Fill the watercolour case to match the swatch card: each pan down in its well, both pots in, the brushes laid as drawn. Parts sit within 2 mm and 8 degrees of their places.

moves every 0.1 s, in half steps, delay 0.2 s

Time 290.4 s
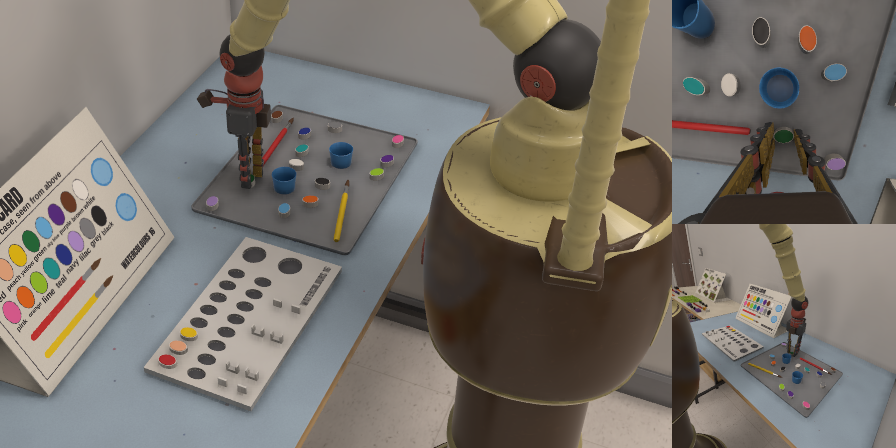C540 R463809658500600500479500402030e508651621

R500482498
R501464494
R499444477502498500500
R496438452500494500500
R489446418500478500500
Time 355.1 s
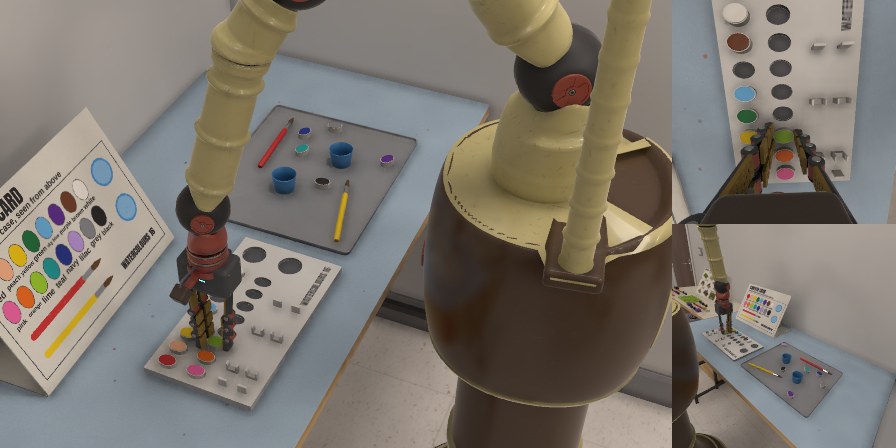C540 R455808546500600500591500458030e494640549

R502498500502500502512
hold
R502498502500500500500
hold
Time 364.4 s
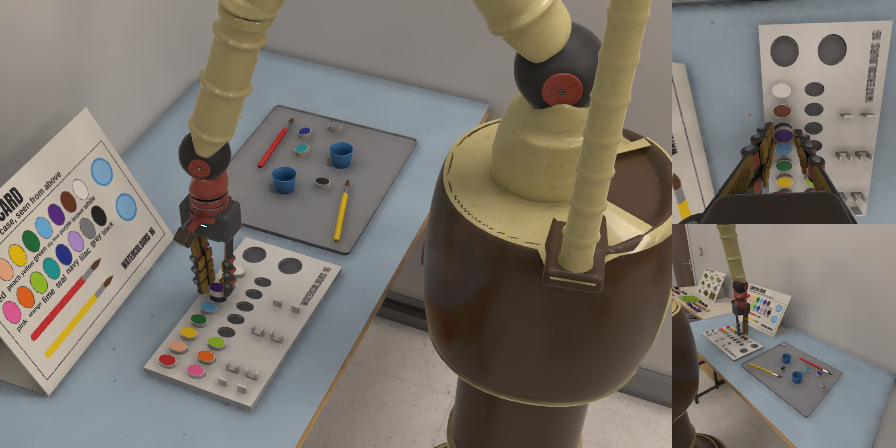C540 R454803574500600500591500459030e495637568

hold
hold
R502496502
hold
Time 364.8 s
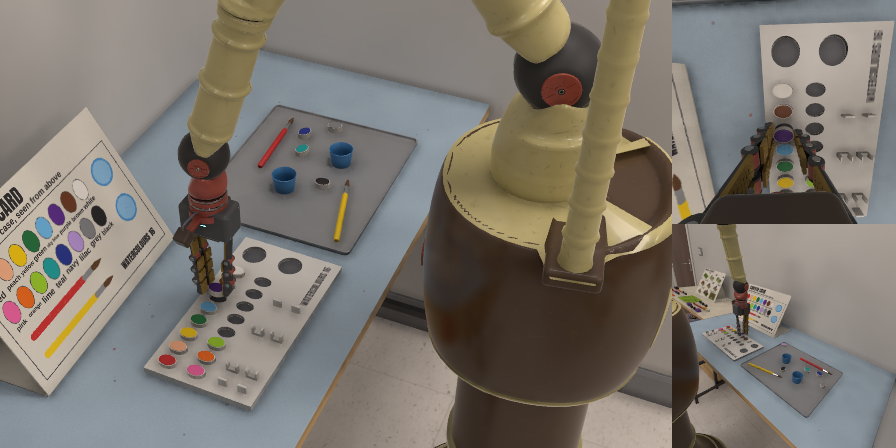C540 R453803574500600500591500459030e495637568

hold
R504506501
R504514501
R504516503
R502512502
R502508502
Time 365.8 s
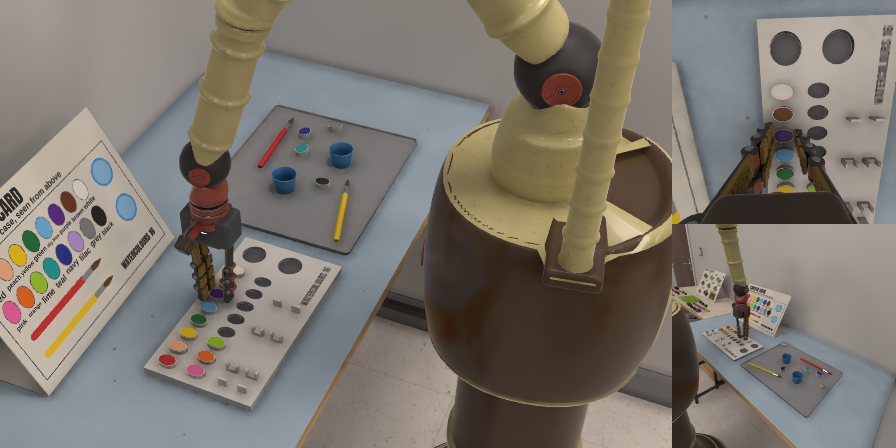C540 R453808574500600500591500459030e494641569

hold
R502496500
hold
hold
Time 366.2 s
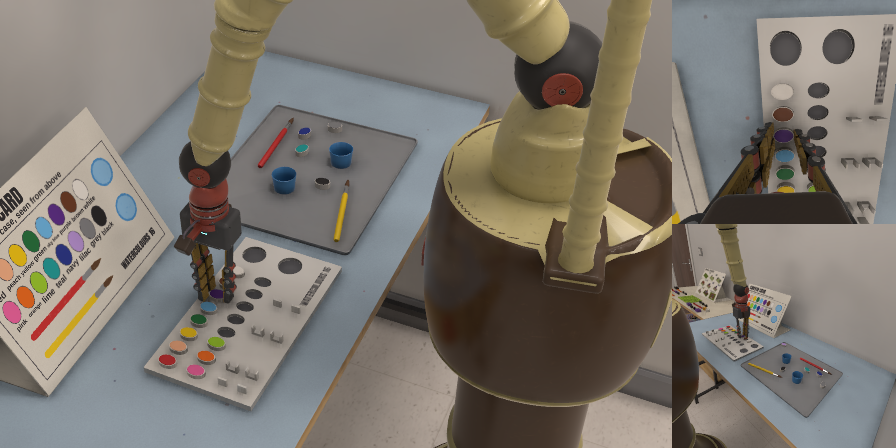C540 R453808574500600500591500459030e494641569

hold
R502498502500500500512
hold
hold
hold
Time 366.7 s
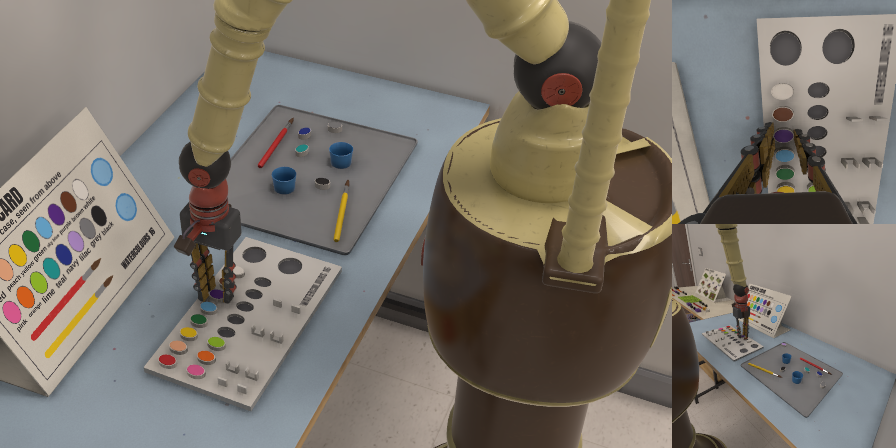C540 R453808574501600500591499459030e494641569

R504496501
hold
R502490500
R502478500
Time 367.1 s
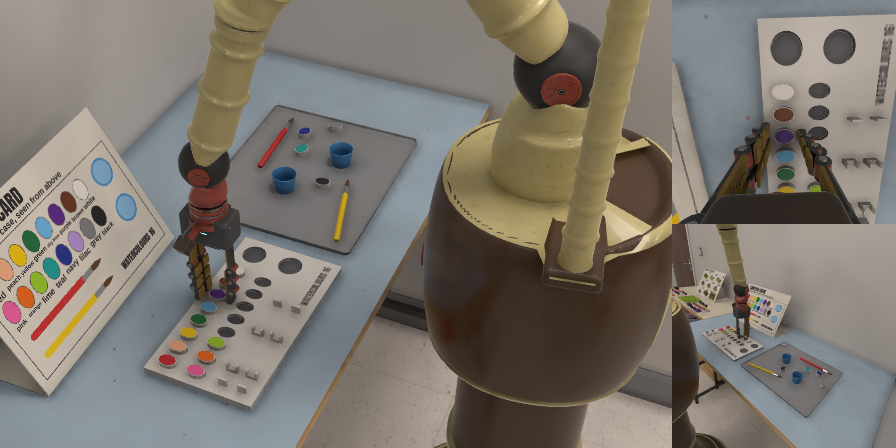C540 R453808574500600500591500459042e494641569

R504464509500500502500
R512450529
R523448558500494500500
R530460590500480500500
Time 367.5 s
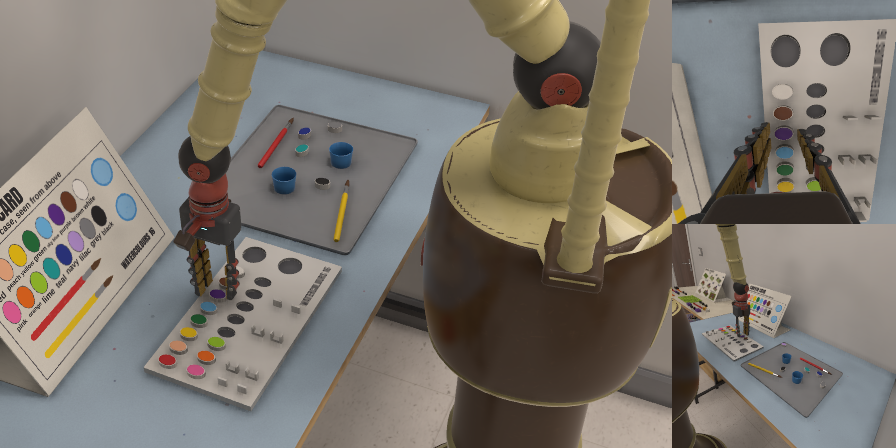C540 R454803576500600500591500459042e497635570

R537476614500470500500
R540488623500460498500
R542494623500456498500
R542498623502454498500
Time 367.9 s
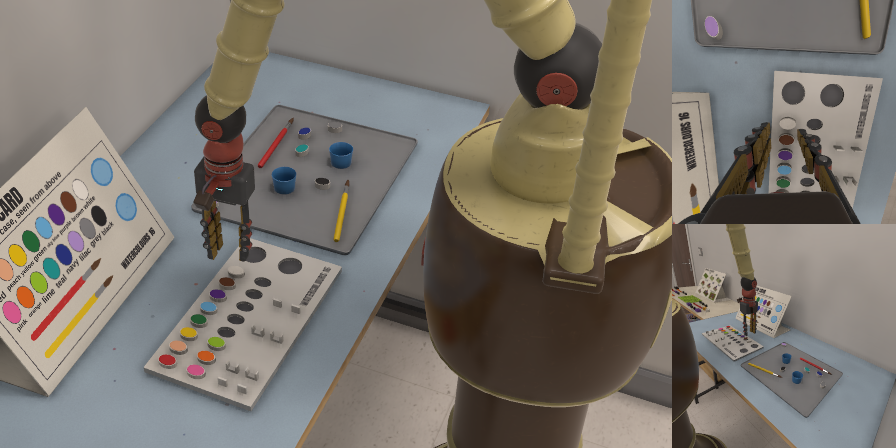C540 R460795596499600500597501475042e503630585

R542498623502452500500
R542496623502452500500
R542496623502454500500
R542498623502454498500
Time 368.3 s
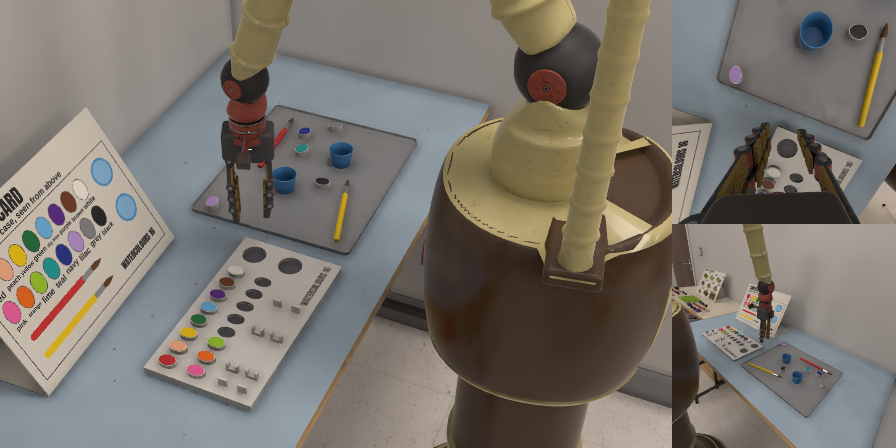C540 R469795623499600499600501510042e510631602

R540498623504454499500
R540496623504452499500
R540498621502452498500
R540502621502454500500
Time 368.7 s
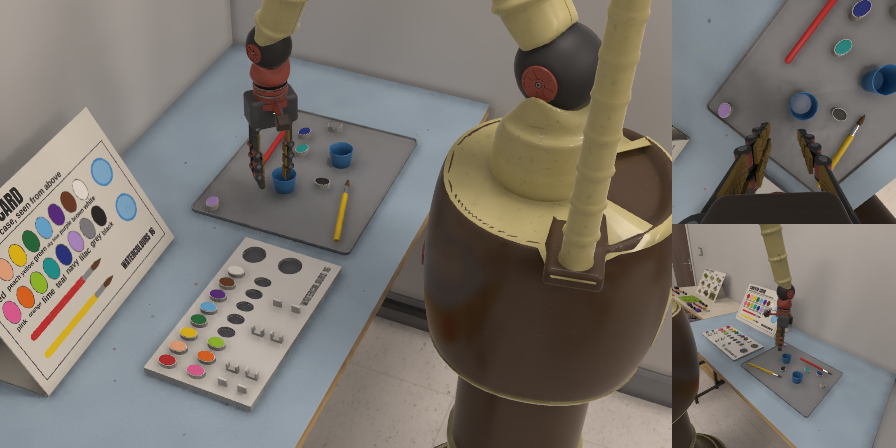C540 R478795650499600499590501543042e518634617

R537508616502460500500
R536520603502472498500
R528528583504484499500
R516530548504492501500
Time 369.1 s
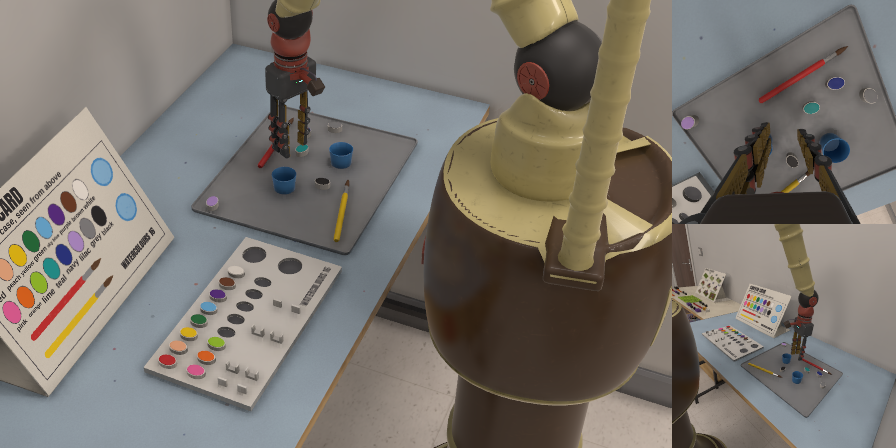C540 R486797676499600499572501569042e525642631

R507522518
R502510500
hold
hold
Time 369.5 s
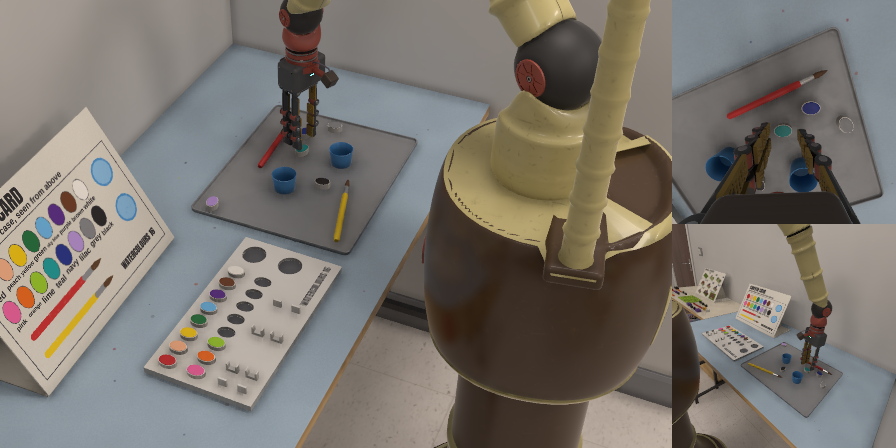C540 R489804685499600499568501573042e526648635

R502498498
hold
hold
R501496496
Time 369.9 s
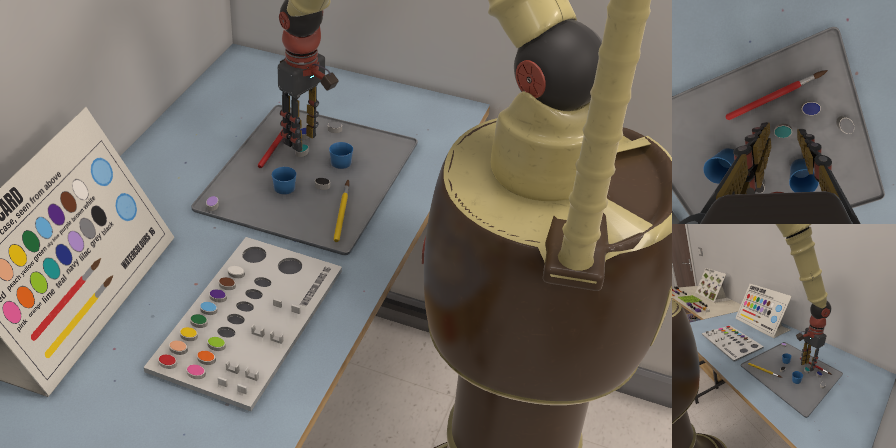C540 R489804685499600500568500573042e526648635

R501496494
hold
hold
hold
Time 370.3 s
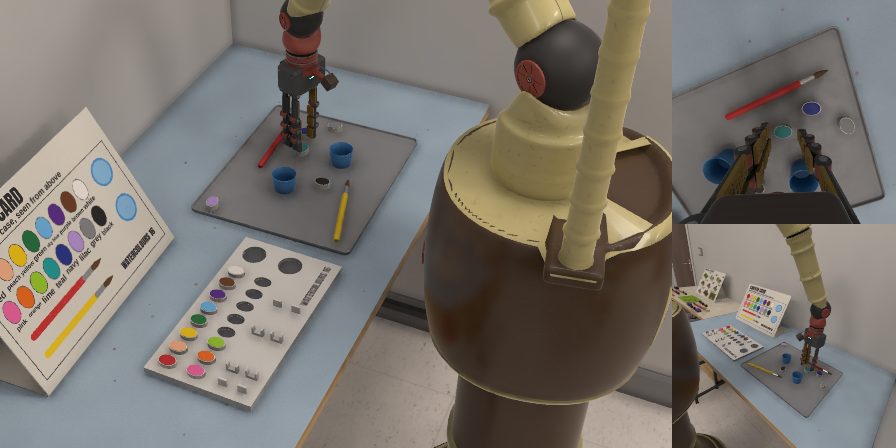C540 R489804685499600500568500573042e526648635

R502508498500498500500
R501520496500496500484
R501522496
R500514498
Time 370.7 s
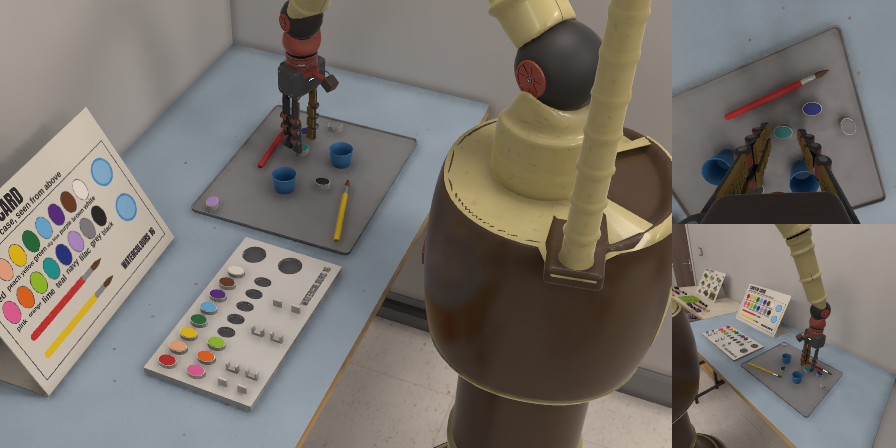C540 R489806685500600500567500574042e526650636

hold
R502498498
hold
hold
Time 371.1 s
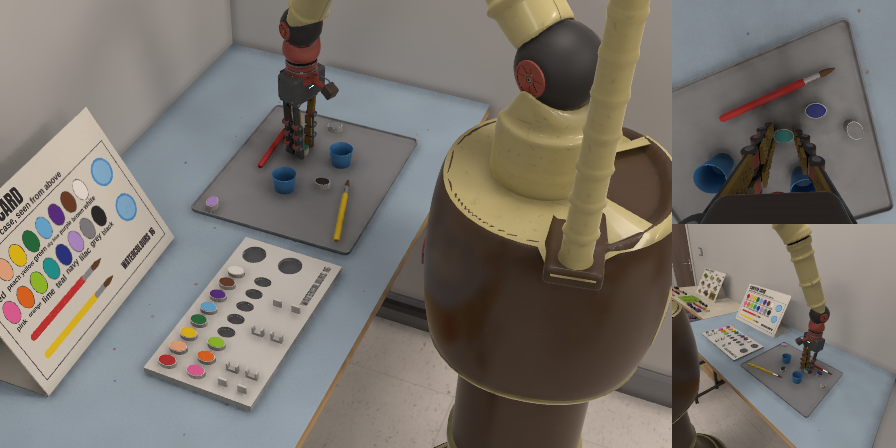C540 R489809685500600500567500574030e525652636

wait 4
R501494496
hold
hold
hold
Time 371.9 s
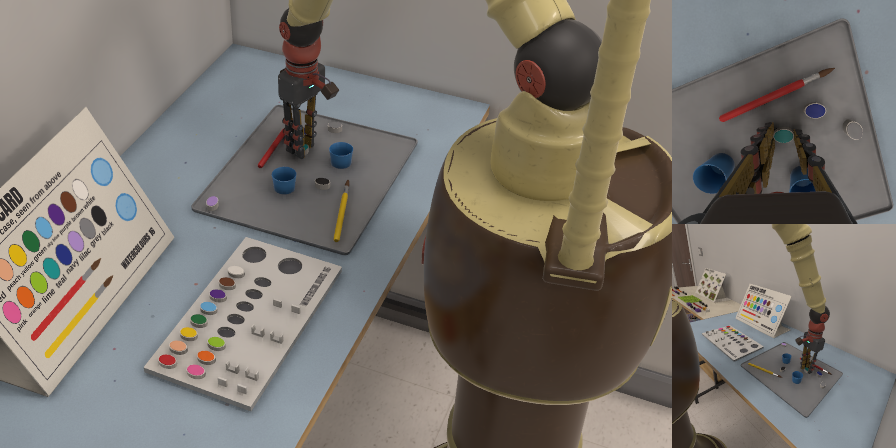C540 R489809685500600500567500574030e525652636

R502482498
R501466494
R498446481
R494440458500504498500
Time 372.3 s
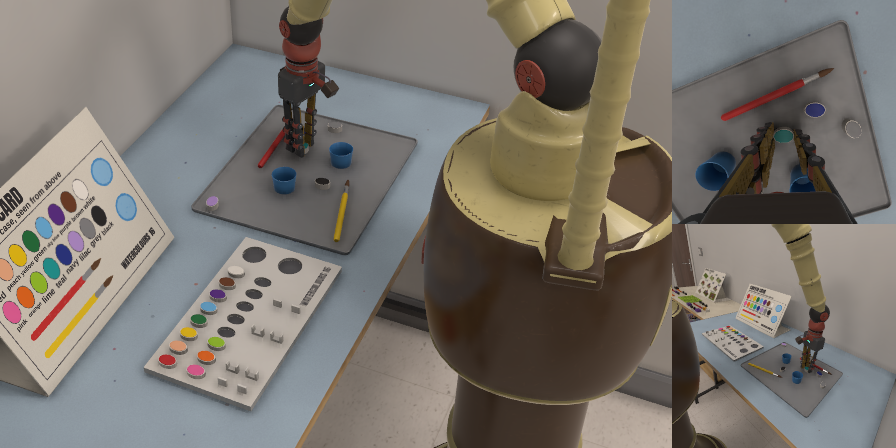C540 R489806685499600500567500574030e526649635

R485444427500510498500
R478460399498518500500
R475478383498528500500
R474490380498536500500
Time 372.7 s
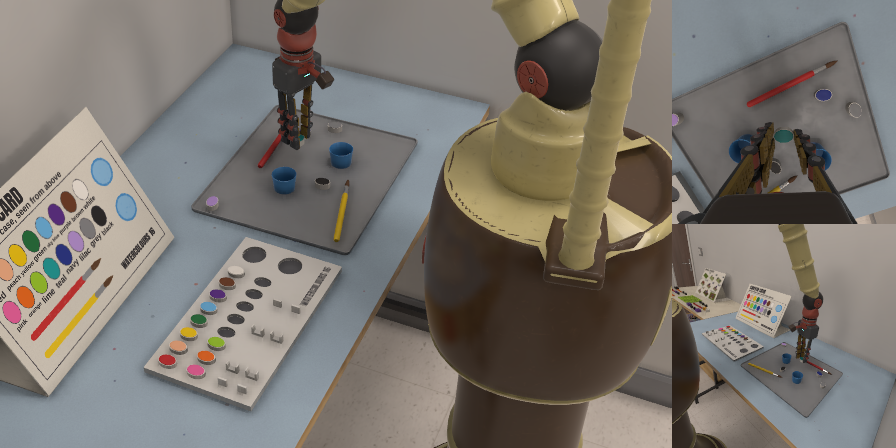C540 R485794667500600501574500567030e524637626

R474496378498538500500
R474496380498538502500
R474498378498538502500
R474498378498538502500
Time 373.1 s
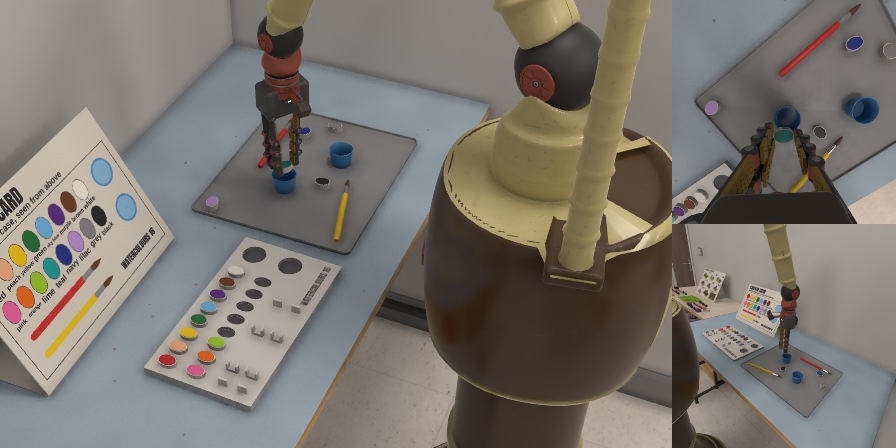C540 R480794644500600501589499547030e517631612

R475498376498538502500
R474496378498538502500
R474496378498538500500
R472498378498538500500
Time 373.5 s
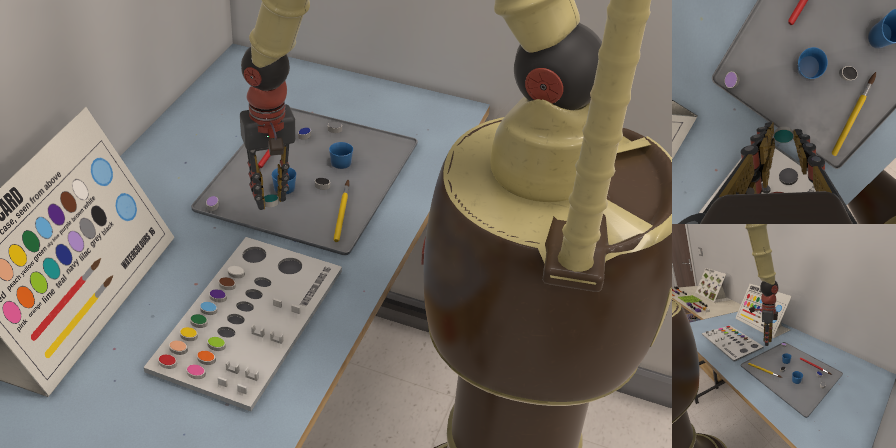C540 R474794618500600501598500519030e511627597

R472498380498540502500
R474498378498540502500
R474498378498538502500
R472498380498538502500
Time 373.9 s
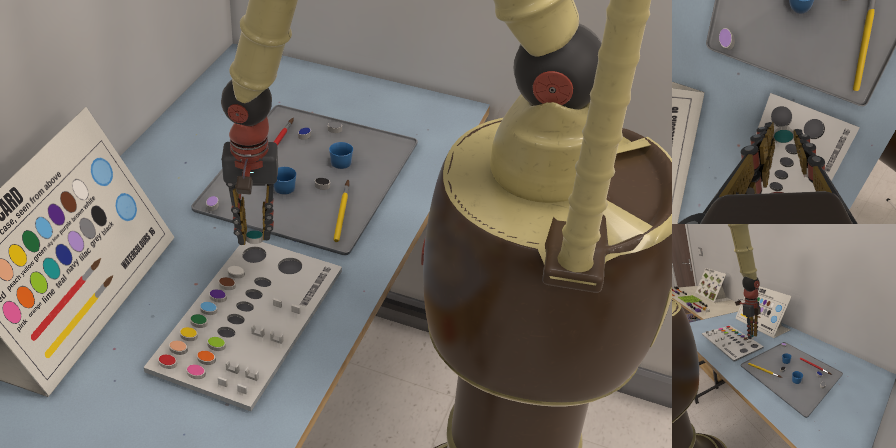C540 R468794592500600501600500490030e505626580

R472502380498536502500
R474510382496532501500
R477522395496524501500
R481532414498514500500
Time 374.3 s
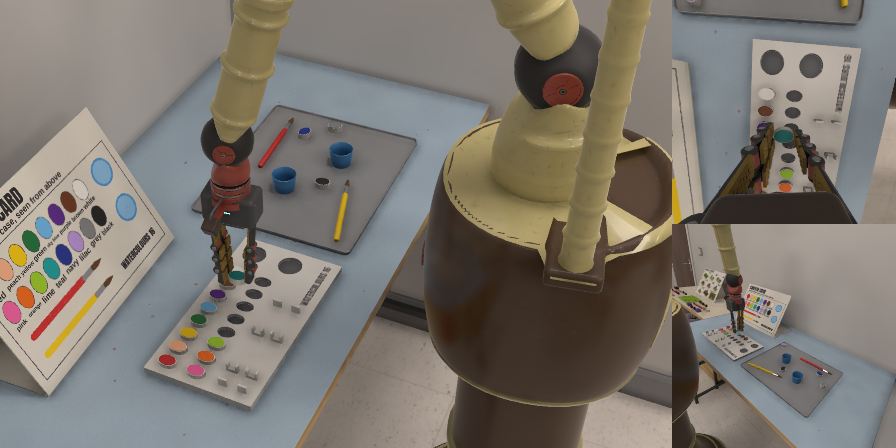C540 R462795566500600501593500464030e501628562

R489534447498506502500
R495528476498502502500
R499514496
R502502502
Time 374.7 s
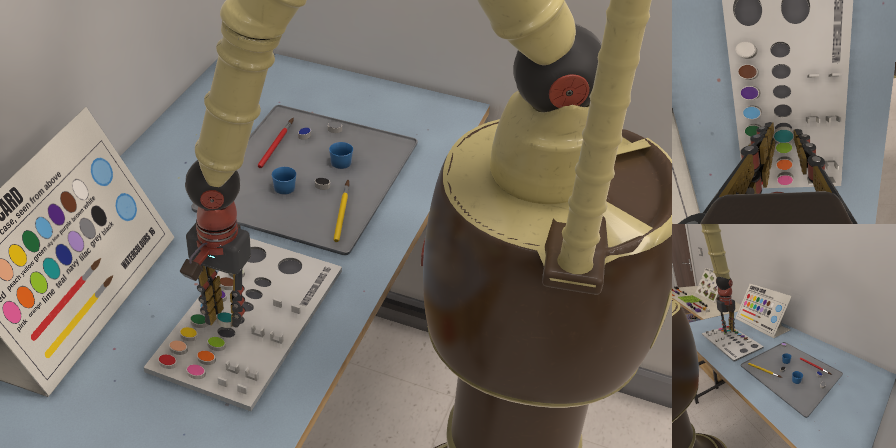C540 R459802553500600501591500458030e497634554

hold
hold
hold
hold
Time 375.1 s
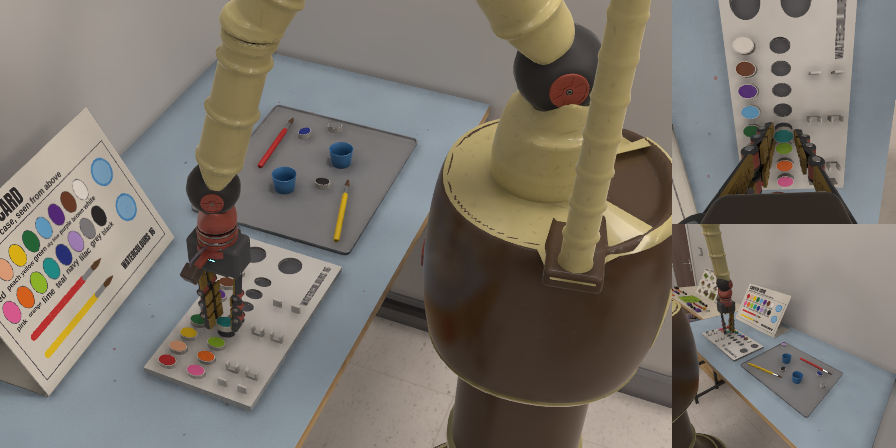C540 R459803553500600500591500458030e497635554

R502498502
R501498504
hold
hold
